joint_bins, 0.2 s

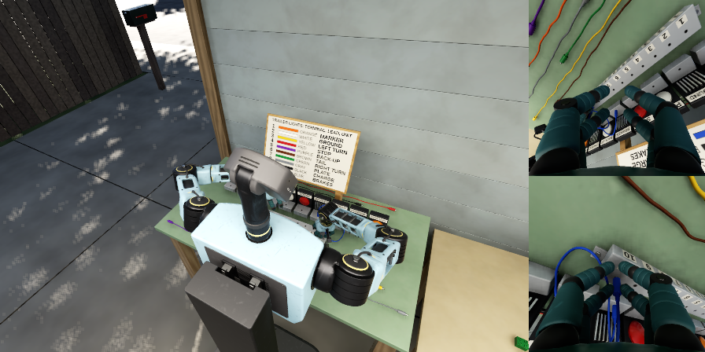R joints 63 20 -97 79 -122 56 126, 502 -28 56, 22 15 -96, -54 84 1, 4, tips 19 -10 131, 19 10 131, -19 11 131, -19 -11 131. L joints 69 58 -82 115 -107 73 102, 455 188 201, 15 -15 -98, 71 71 1, 19, tips 19 18 131, 19 -17 131, -19 -18 131, -19 18 131. Torso joints 820. Base. Camera -294 -269 1154, 62 42 -66, 49 -87 -9

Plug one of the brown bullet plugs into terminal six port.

128 125 129 122 133 130 123 8 128 128 128 128 128 128 128 128 128 128 128 128 128 128 128 128 128 128 128 42 128 128 128 128 128 128 128 128 128 128 128 128 128 128 128 128
